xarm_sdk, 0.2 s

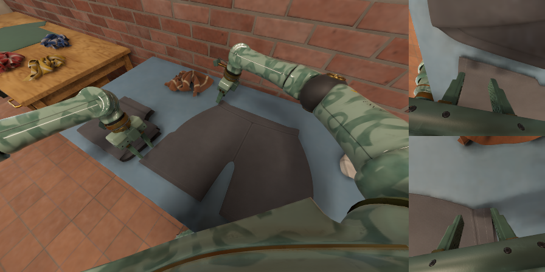R 666 -238 57, 17 18 -97, 71 -70 -1, 50. L 461 132 49, -26 -25 -93, 70 -71 0, 44. Base. Head -15 55. Camera 163 -19 498, 55 -15 -82, -26 -97 0
right.set_servo_cartesian([666.2, -237.6, 56.9, -179.6, -14.7, 45.2])
right.set_gripper_position(389)
left.set_servo_cartesian([461.0, 132.4, 49.3, -179.8, 20.9, 44.6])
left.set_gripper_position(340)
base.move(0.0, 0.0, 0.0)
head.move(-14.9, 55.0)

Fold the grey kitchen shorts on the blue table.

right.set_servo_cartesian([665.2, -234.1, 39.8, -179.6, -14.7, 45.2])
right.set_gripper_position(305)
left.set_servo_cartesian([457.3, 130.2, 40.6, -179.8, 20.9, 44.7])
base.move(0.0, 0.1, 0.0)
